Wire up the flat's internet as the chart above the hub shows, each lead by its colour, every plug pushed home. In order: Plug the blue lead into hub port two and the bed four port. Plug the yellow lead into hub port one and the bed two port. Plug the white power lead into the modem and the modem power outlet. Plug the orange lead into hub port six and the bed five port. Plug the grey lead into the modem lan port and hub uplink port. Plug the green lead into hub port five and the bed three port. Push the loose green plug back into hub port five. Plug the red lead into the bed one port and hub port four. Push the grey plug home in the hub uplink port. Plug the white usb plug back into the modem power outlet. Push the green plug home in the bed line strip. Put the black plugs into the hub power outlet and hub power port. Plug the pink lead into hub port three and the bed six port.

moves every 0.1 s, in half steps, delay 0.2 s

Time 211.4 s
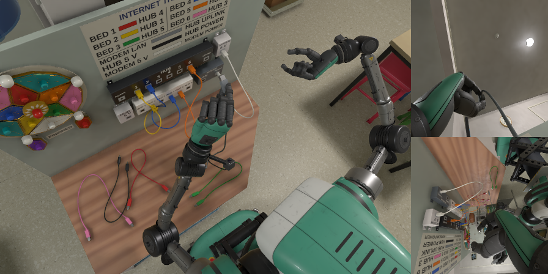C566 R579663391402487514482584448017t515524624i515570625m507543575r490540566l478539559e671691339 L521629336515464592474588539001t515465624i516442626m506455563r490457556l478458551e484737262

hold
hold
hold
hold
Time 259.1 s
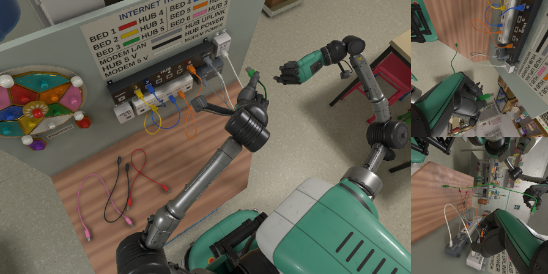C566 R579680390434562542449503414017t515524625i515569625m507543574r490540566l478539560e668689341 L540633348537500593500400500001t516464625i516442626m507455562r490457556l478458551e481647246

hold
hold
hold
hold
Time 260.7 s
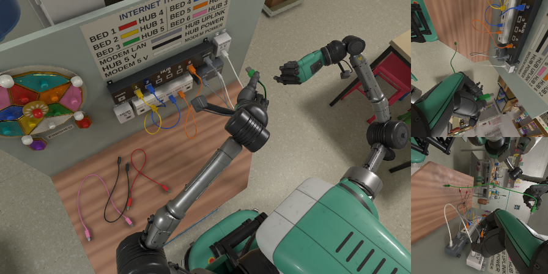C566 R579680390434562542449503414017t515524625i515569625m507543574r490540566l478539560e668689341 L540633348537500593500400500001t516464625i516442626m507455562r490457556l478458551e481647246

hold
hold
R487516492491502493500
R473536482482502487500
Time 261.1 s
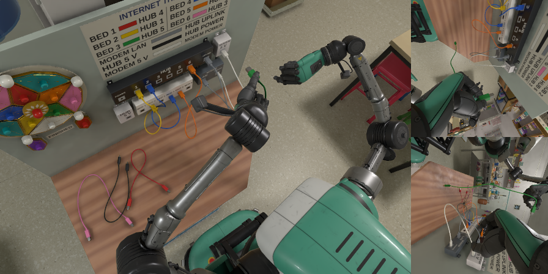C566 R579680390434562542449503414017t515524625i515569625m507543574r490540566l478539560e668689341 L540633348537500593500400500001t516464625i516442626m507455562r490457556l478458551e481647246

R460556474473504480500
R451566467466506473500
R446574464463508469500 L500500500
R443576460463508467500
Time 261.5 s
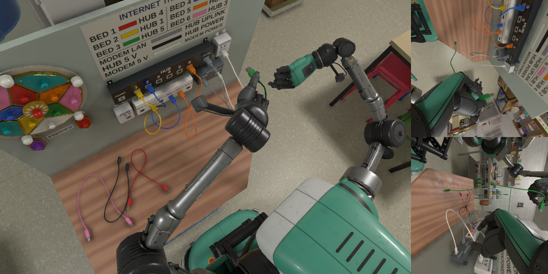C566 R573690386442575533446496416017t515524625i515569625m507543574r490540566l478539560e664690344 L540633348537500593500400500001t516464625i516442626m507455562r490457556l478458551e481647246

R445580458462510465500
R445580458464510463500
R445582456466510461500e443502527
R444584454468512460500e441502525 Lt501485495
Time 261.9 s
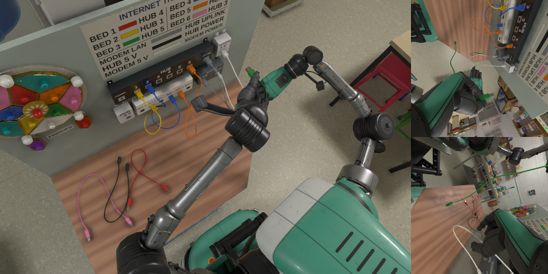C566 R562707377465593513439488422017t515524625i515569625m507543574r490540566l478539560e655691350 L540634348537500593500400500001t516464625i516442626m507455562r490457556l478458551e481647246

R446586451470512460500e440506521
R448586449472512460500
R451586445473512457500
R457588440475512457500
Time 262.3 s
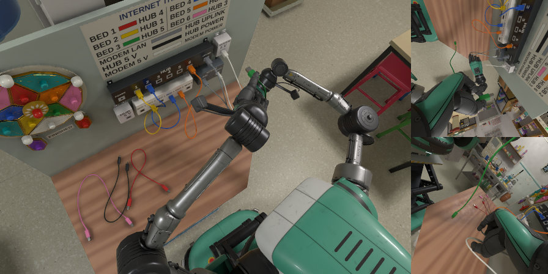C566 R552725366494599491429489430017t515524625i515569625m507543574r490540566l478539560e641692355 L540633348537500593500400500001t516464625i516442626m507455562r490457556l478458551e481647246

R468580438480512461500t502501500
R482570436485510466500t508504500
R500548443490506475500t502502500
R514544445491500483500l501501500
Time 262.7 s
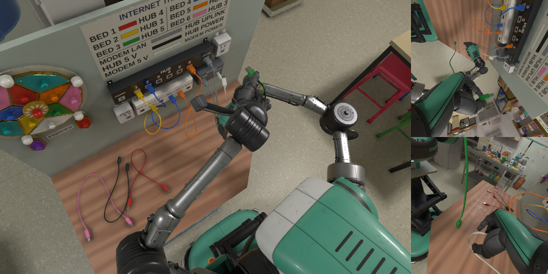C566 R544741355520595475422500438018t514523625i515569625m507543574r490540565l478539560e629695357 L540634349537501593500400500001t516464625i516442626m507455562r490457556l478458551e481647246

R519538455494496487500t499500500
Rr498501503
R499498496500500500500t500501500r497502504l501501502
Rt500501500
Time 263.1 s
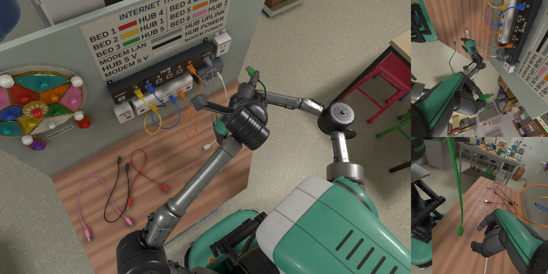C566 R544743351523593472417503444017t515524625i515569625m507543574r492539564l479539558e631696357 L540634349537501593500400501001t516464625i516442626m507455562r490457556l478458551e481647246

R504508489
Rr498502503 L502498498
Rl499499501
hold
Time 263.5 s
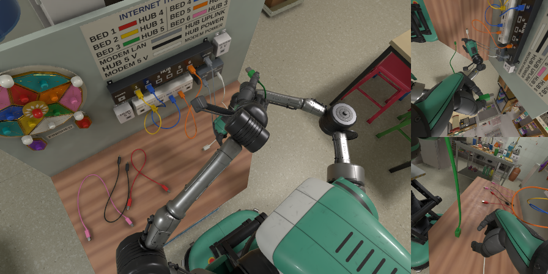C566 R543742351520594472416502446016t515525625i515569625m507543574r490540565l480540560e631695356 L540634348537500593500400500001t516464625i516442626m507455562r490457556l478458551e481647246

Rr498502503
hold
Rr499503503l500499500
Rl500499499
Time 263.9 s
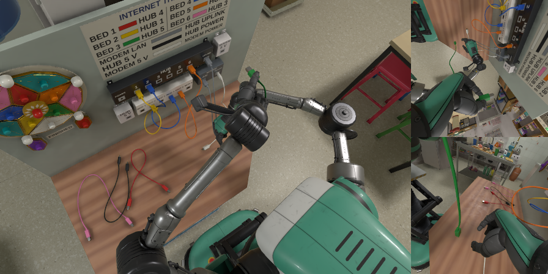C566 R543742352520594472416502445016t515525625i515569625m507543574r490540566l479539561e631695356 L540634349537500593500400500001t516464625i516442626m507455562r490457556l478458551e481647246

hold
hold
hold
hold
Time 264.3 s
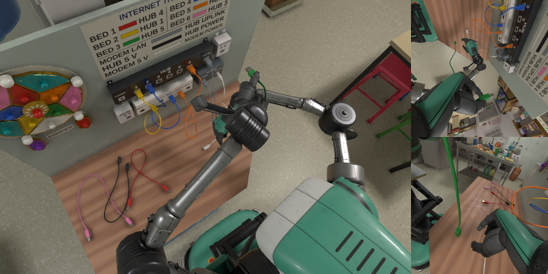C566 R543742352520594472416502445016t515525625i515569625m507543574r490540566l479539560e631695356 L540634349537500593500400500001t516464625i516442626m507455562r490457556l478458551e481647246

Rl500499499
hold
Rl500500498
R506510489t500499500 L497498494
R507504491 L492498485500504500500
R507498495l500499499 L484498472500510500500
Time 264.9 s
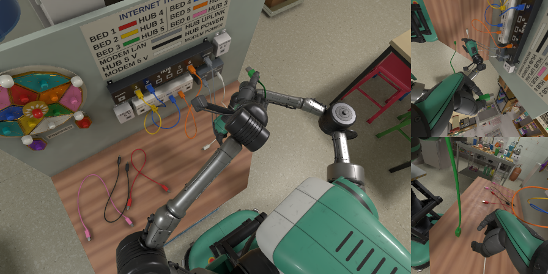C566 R543742352520594472416502445016t515525625i515569625m507543574r490540566l479539560e631695356 L540634348537500593500400500001t516464625i516442626m507455562r490457556l478458551e481647246

R506492499 L476498461500514500500
R503484504 L471498454500518500500
R503478508 L469500452500518500500
R502474512 L469500452500518500500t502484494i503516494
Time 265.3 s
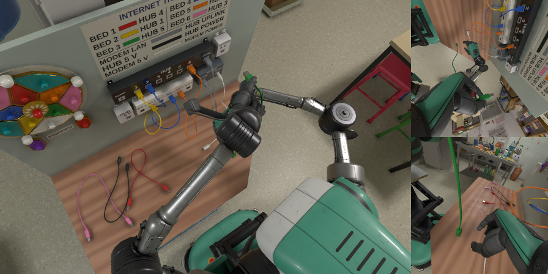C566 R543740352522593472417503444017t515524625i515569625m507543574r490541566l479540560e630695356 L537634342543500590500400500001t516464625i516442626m507455562r490457556l478458551e476652241

R502474514l500498499 L469500454500520500500t502481493i503518493
R502474514r499501502l500499499 L469498454500520500500t502484494i503516494
R502476512r500499499l500499500 L469500454498518500500t502481493i503519493
R500480510r501498498l500501501 L469500452498518500500t503478491i504521491
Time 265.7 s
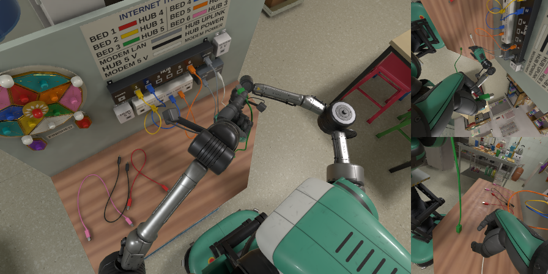C566 R544735354523593472418503444017t515524625i515569625m507543574r489542569l479538559e629693357 L530634332555500583500400500000t516464624i516442626m507455562r490457556l478458551e469658235

R499484508r501498497 L469498452500520500500t503476490i504524489e483522470
R501488506r501499499 L469500454500520500500t503473488i505527487
Rr500499499 L469500454500518500500t504471487i504530485
L469500456498518500500t503479491i501522490
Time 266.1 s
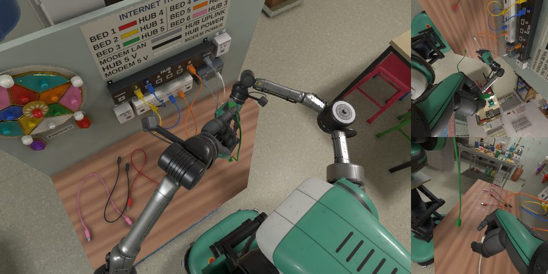C566 R544731356523593472418503443017t515524625i515569625m507543574r490541567l478539560e628692357 L524634322566500575500400500000t516463624i518442626m507455562r490457556l478458551e466663229

R500500500 L471498458498518500500t504482493i502519492
L476500463500516500500t505479492i502522491
L481500470500512500500t505482494i499520492
L485500478500508500500t505487496i501515495
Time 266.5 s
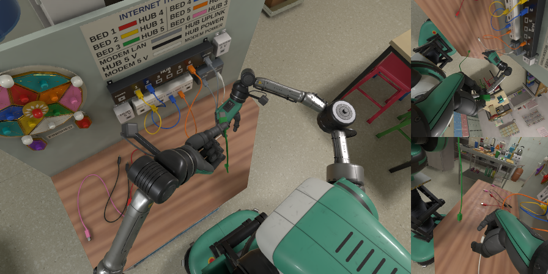C566 R544731357523593472418503443017t515524625i515569625m507543574r490540566l478539560e628692357 L518634312575501566501400500000t515463624i519442626m507455562r490457556l478458551e463668225

hold
L499500496500502500500t502486495
hold
hold
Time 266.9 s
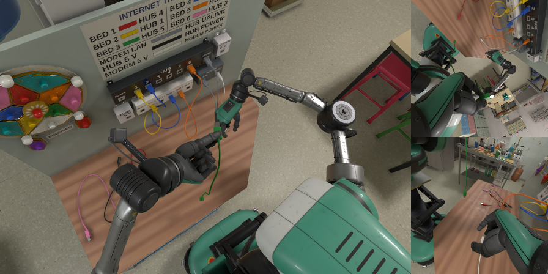C566 R544731357523593472418503443017t515524625i515569625m507543574r490540566l478539560e628692357 L516634308578500563500400500000t518463625i516441626m507455562r490457556l478458551e463669224

hold
hold
hold
L500500502
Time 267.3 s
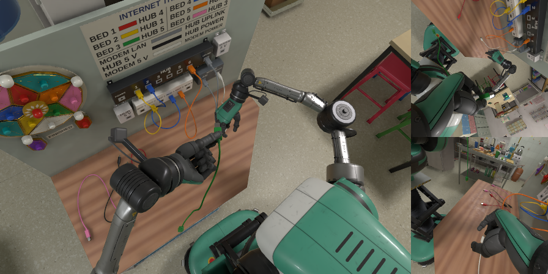C566 R544731357523593472418503443017t515524625i515569625m507543574r490540566l478539560e628692357 L516634308578500562500400500000t518463624i516441626m507455562r490457556l478458551e463669224

hold
hold
R500498500
Lt501487495i503516494
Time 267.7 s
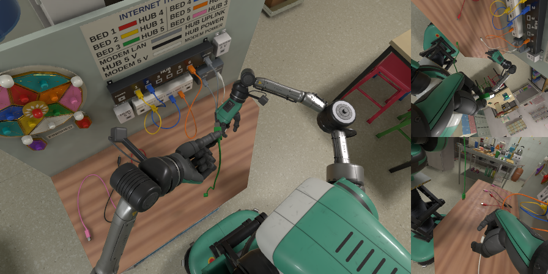C566 R544731357523593472418503443017t515524625i515569625m507543574r490540566l478539560e628692357 L516634309578500562500400500000t517463624i516441626m507455562r490457556l478458551e463669224

hold
hold
hold
hold
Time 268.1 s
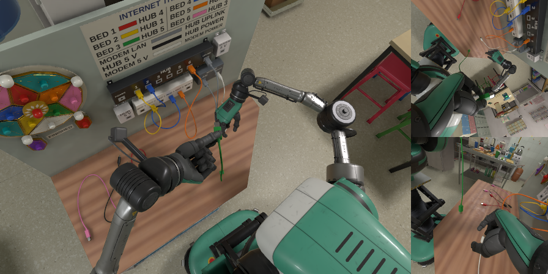C566 R544731357523593472418503443017t515524625i515569625m507543574r490540566l478539560e628691357 L516634309578500562500400500001t517464624i516442626m507455562r490457556l478458551e463669224

hold
hold
hold
hold
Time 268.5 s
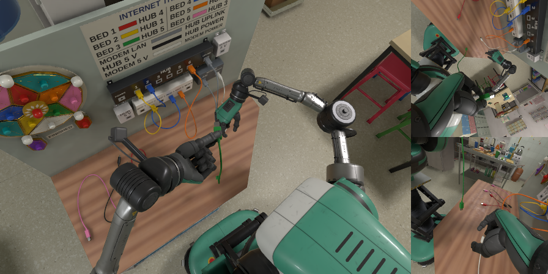C566 R544731357523593472418503443017t515524625i515569625m507543574r490540566l478539560e628691357 L516634309578500562500400500001t517464624i516442626m507455562r490457556l478458551e463669224

hold
hold
Lt500486495
hold
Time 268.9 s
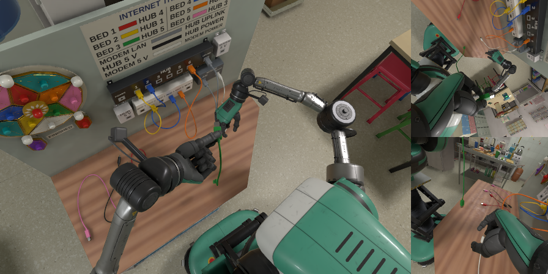C566 R544731357523593472418503443017t515524625i515569625m507543574r490540566l478539560e628691357 L516634309578500562500400500001t517464624i516442626m507455562r490457556l478458551e463669224

hold
hold
hold
hold
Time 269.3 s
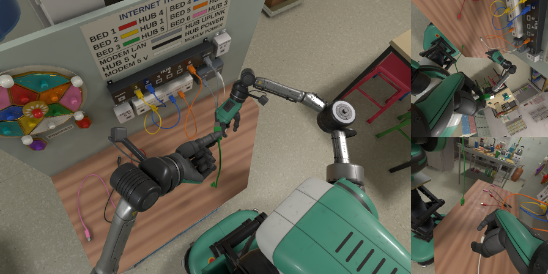C566 R544731357523593472418503443017t515524625i515569625m507543574r490540566l478539560e628691357 L516634309578500562500400500001t516464624i516442626m507455562r490457556l478458551e463669224

hold
hold
hold
hold
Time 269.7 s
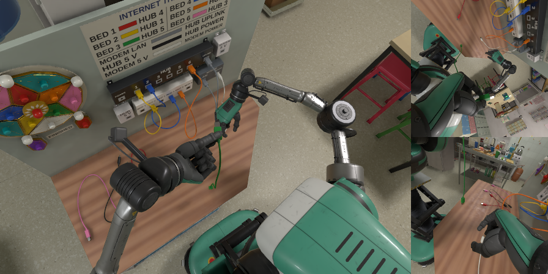C566 R544731357523593472418503443017t515524625i515569625m507543574r490540566l478539560e628691357 L516634309578500562500400500001t516464624i516442626m507455562r490457556l478458551e463669224

hold
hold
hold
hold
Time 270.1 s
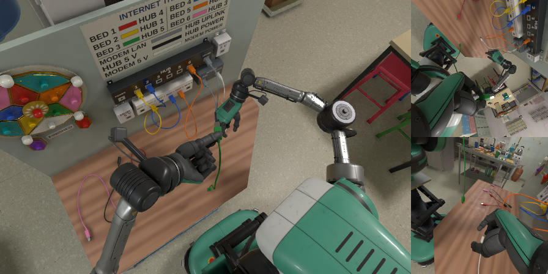C566 R544731357523593472418503443017t515524625i515569625m507543574r490540566l478539560e628691357 L516634309578500562500400500001t516464624i516442626m507455562r490457556l478458551e463669224

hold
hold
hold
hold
